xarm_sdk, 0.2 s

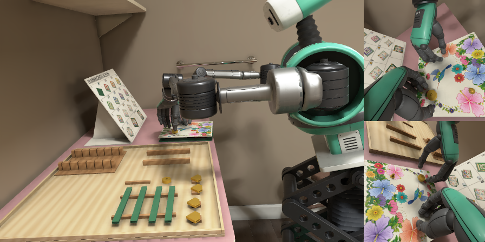R 565 -244 35, 1 0 -100, 50 86 1, 11, tips 15 33 125, 21 58 126, 4 60 125, -13 60 122, -28 62 109. L 583 -117 55, 0 -1 -100, -55 84 -1, 37, tips 15 -21 124, 21 -73 125, 4 -73 125, -12 -74 122, -27 -75 109. Base. Camera 181 981 385, 30 -92 -26, -95 -30 -7
right.set_servo_cartesian([565.1, -244.4, 35.5, 179.7, 0.2, 149.8])
right.set_gripper_position(96)
right.move_thumb(15.4, 33.3, 124.5)
right.move_index(21.1, 58.4, 126.0)
right.move_middle(4.2, 59.9, 125.0)
right.move_ring(-12.7, 59.7, 122.0)
right.move_little(-27.6, 62.1, 109.3)
left.set_servo_cartesian([582.8, -116.7, 54.6, -179.6, -0.1, -146.8])
left.set_gripper_position(325)
left.move_thumb(14.8, -21.1, 124.1)
left.move_index(21.5, -72.8, 125.2)
left.move_middle(4.1, -72.9, 125.2)
left.move_ring(-12.2, -73.7, 121.7)
left.move_little(-27.3, -75.5, 109.1)
base.move(0.0, 0.0, 0.0)

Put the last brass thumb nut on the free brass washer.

right.set_servo_cartesian([563.6, -247.9, 15.4, 180.8, -0.2, 149.8])
right.set_gripper_position(199)
right.move_thumb(13.3, 26.5, 126.4)
right.move_index(21.7, 68.6, 127.5)
right.move_middle(4.3, 59.8, 125.6)
right.move_little(-27.5, 62.0, 109.3)
left.set_servo_cartesian([575.7, -81.5, 67.9, -179.9, -0.4, -148.9])
left.set_gripper_position(329)
left.move_thumb(14.9, -20.7, 124.1)
left.move_index(21.4, -72.2, 125.4)
left.move_middle(4.1, -72.6, 124.8)
left.move_ring(-12.2, -74.0, 121.6)
left.move_little(-27.2, -75.9, 109.1)
